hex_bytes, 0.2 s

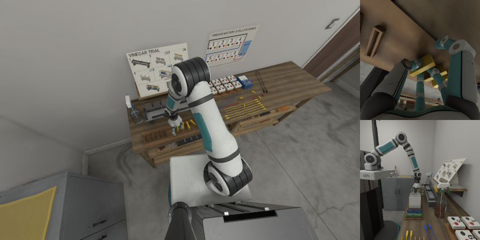R -23 865 466, 13 99 1, 99 -13 7, 17, tips 0 -8 147, 58 -19 147, 12 17 150, -11 17 150, -58 -19 147. Base. Head -5 58. Camera 891, 0 85 53, 100 0 0

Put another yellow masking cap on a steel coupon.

82D81B6F28198236EFFD5800800800800800800800800800800800800800800800800800800800800
